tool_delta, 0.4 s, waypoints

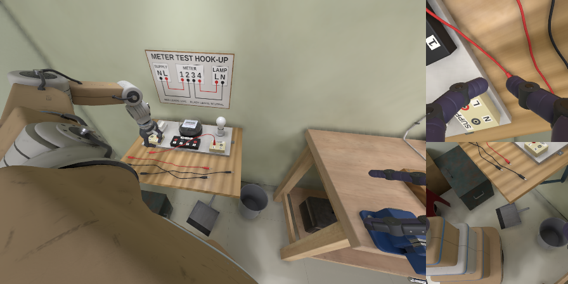R 295 248 111, -58 68 44, 71 16 69, 126, tips 0 -74 146, 0 74 147. L -299 540 521, -2 98 17, -55 13 -83, 17, tips 0 17 146, 0 -16 146. Base. Camera 647, 0 71 70, 100 0 0

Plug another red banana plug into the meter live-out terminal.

R500500500500500500500 L489523496511493438501t500500500i500500500 B500500500
